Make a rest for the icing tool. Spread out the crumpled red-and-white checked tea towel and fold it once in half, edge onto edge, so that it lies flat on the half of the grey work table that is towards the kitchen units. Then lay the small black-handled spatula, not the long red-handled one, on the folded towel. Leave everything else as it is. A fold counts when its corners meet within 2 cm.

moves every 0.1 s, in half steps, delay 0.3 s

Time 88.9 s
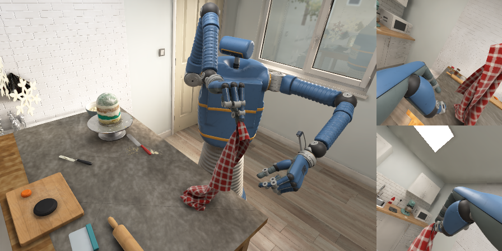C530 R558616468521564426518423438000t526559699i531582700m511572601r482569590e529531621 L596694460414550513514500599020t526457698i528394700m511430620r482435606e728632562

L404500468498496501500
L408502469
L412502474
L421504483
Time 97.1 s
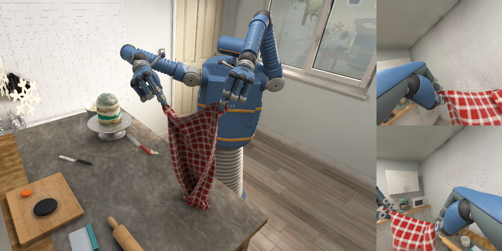C530 R476611485557566450473458413000t526559699i531582700m511572601r482569590e408598648 L540605468467578446506558581000t532438699i539415701m511428602r481431590e610537625

R497516522510502487500e489542499 L470436520486494485500e515496486
R501520524512502486500e489542499 L469430522484494482500e509498485
R502524526514502482500e487550500 L464418522480492480500e503502485
R503530530516504478500e485558504 L455402527477490477500e507502477
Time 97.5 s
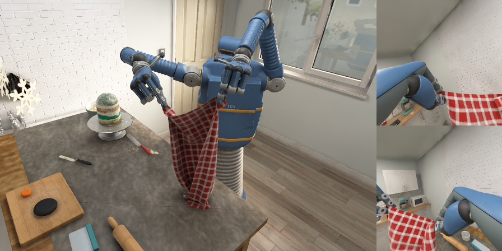C530 R475613487559565452470463412000t526559699i531582700m511572601r482569590e406604649 L538598469473576441507563577000t532438699i539415701m511428602r481431590e611536627

R508532534516504475500e486562505 L446388531475490477500e514504459
R520534535518504474500e490556503 L440380534477490477500e519506440
R538528534516502475500e493540498 L440380534481494482500e526512422
R560524529517502477500e497522490 L444380528487496487500e527518406
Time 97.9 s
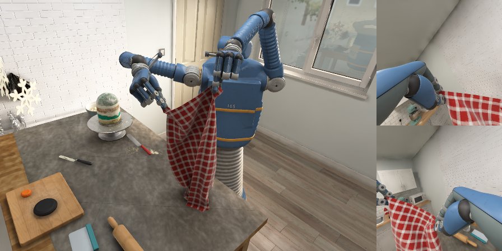C530 R475617491564562455465472411000t526559699i531582700m511572601r482569590e404612649 L532585472484571432511570571000t531438699i539415701m511428602r481431590e614535627

R578518526515502481500e501508484 L445386524492500493500e525524398
R588514523515502481500e501494479 L450388521e514532393
R584510521512502483500t503526491i504479492m500500502r500500501 L455398520e503538402
R569508520512502486500t501509496i500497498m500499508r500498507 L462412516e491540419
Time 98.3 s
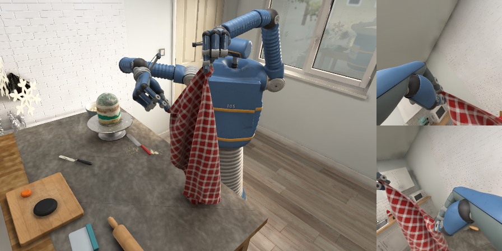C530 R478622495571557458460484410000t526559699i531582700m511572601r482569590e402620650 L523568476496565424516575564000t531438699i539415701m511428602r481431590e618535619

R546506517507500490500t500491498i497517501m500497513r500497512 L473434514e485536438
R524504515t499484499i495523501m500500510r500499511 L483452508e487528454
R503502510503498498500t501483499i496525500m500501510r500499509 Le490520467
R490500510t500490501i497517500m500501507r500499506
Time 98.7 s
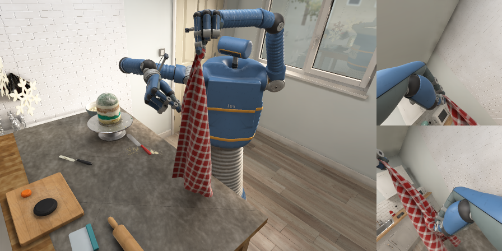C530 R493624499577551461457497410000t527558699i533581700m511571604r482568592e402619648 L514550480499565424517575564000t531438699i539415701m511428602r481431590e621540605

R479502511502496499500i499506499
R470506513500494500500t500501500i500500499 L504498502
R459512516500492500500
R451516515500490500500 L502496503498500501500
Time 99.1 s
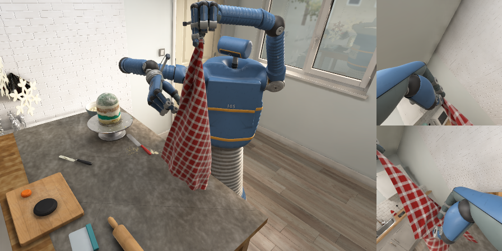C530 R494625501578550462457500410020t526542698i528606701m511571618r482565605e402619648 L511545481498564423517576563000t524436698i539419700m511428602r481431590e620542600

R445518517500490500500
R445520517500488500500
R446518519500490500500 L505498504
R453518518500490500500
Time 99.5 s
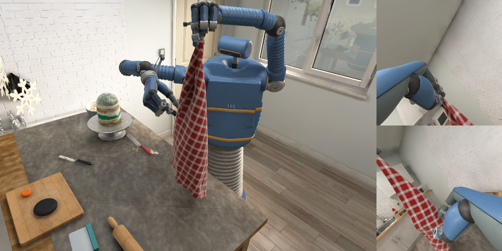C530 R488627503579550466460500408019t526543698i528606700m511571620r482565607e401625651 L511545480497563423517576562000t524436698i539419700m511428602r481431590e621542600

R464512515
R473508511498494501500
R485504507
R494502505501498502500
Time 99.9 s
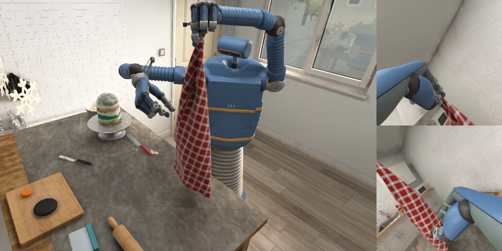C530 R479631505582550471466500406019t526543698i528606700m511571620r482565607e401632655 L511545480497563423517577562000t524436698i539419700m511428602r481431590e621542600

hold
hold
hold
hold
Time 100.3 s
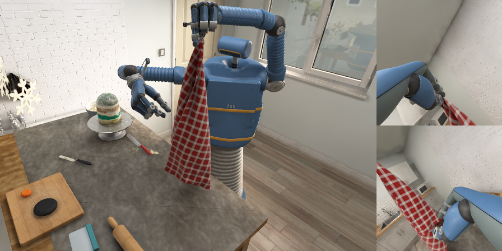C530 R475633507582550472469500405019t526543698i528606700m511571620r482565607e401635657 L511545480497563423517577562000t524436698i539419700m511428602r481431590e621541600

hold
R505496504 L505496504
R510494503 L510496503
L511496504
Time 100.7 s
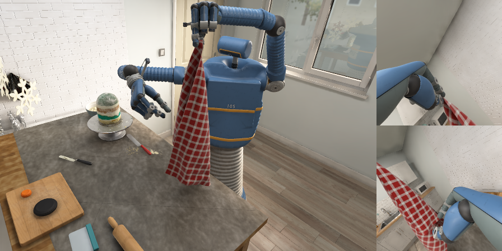C530 R475633507582550473468500405019t526543698i528606700m511571620r482565607e401635657 L511545480497563423517577562000t524436698i539419700m511428602r481431590e621541600

hold
hold
hold
hold
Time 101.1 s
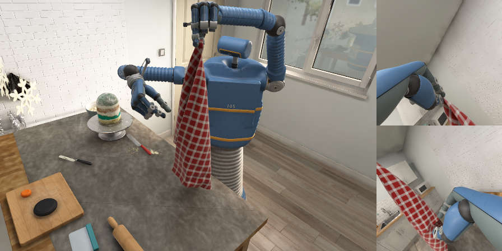C530 R476633507582550473468500405019t526543698i528606700m511571620r482565607e401634656 L511545480497563423517577562000t524436698i539419700m511428602r481431590e622541600

Rm499500500
hold
hold
Ri501500500
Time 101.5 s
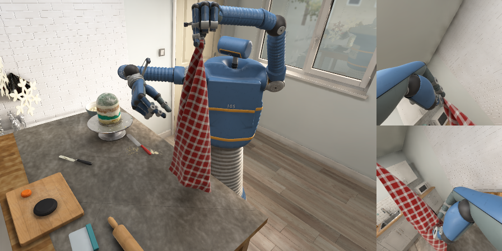C530 R476632507582550473468500405019t526543698i528606700m511571620r482565607e401634656 L512545480497563423517577562000t524436698i539419700m511428602r481431590e622541600

L505496504
hold
hold
hold
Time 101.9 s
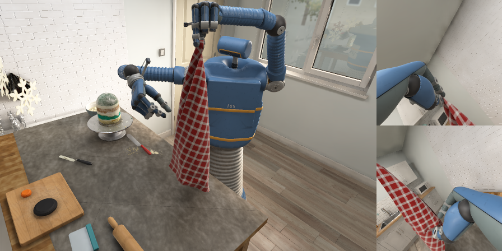C530 R476632507582550473468500405019t526544698i528606700m510571620r482565607e401634656 L512545480497563423517577562000t524436698i539419700m511428602r481431590e622541600

hold
hold
hold
hold
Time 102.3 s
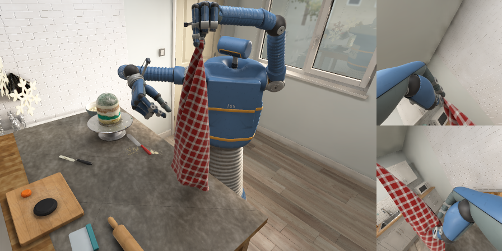C530 R476632507582550473468500405019t526544698i529606700m510571620r482565607e401634656 L512545480497563423517577562000t524436698i539419700m511428602r481431590e622541600

Rm499499500
hold
hold
hold
